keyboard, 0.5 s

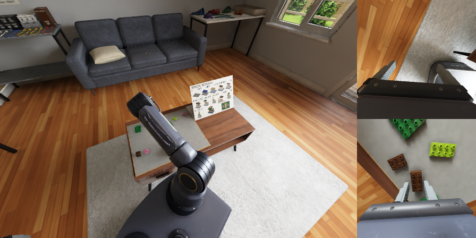R -235 766 600, 0 100 0, -7 0 -100, 38. L -625 647 -108, 0 100 0, 66 0 75, 110. Base. Head -49 50. Camera 1244, 0 77 64, 100 0 0

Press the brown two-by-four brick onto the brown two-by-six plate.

R> a1 f13
